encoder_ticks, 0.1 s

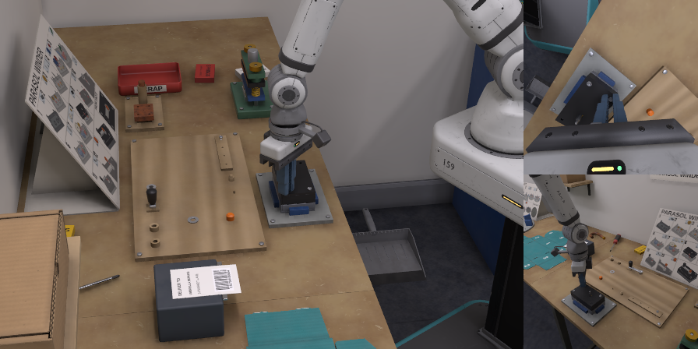R joints 34 38 123 0 20 41, 415 -241 58, -1 0 -100, 96 27 -1, 8. Torso joints 525. Base. Camera 1316 889 1020, -50 -67 -54, -80 60 0
2436,2476,3451,2043,2271,2510,8,525,0,0,2048

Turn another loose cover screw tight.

2438,2477,3451,2052,2269,2809,0,525,0,0,2048
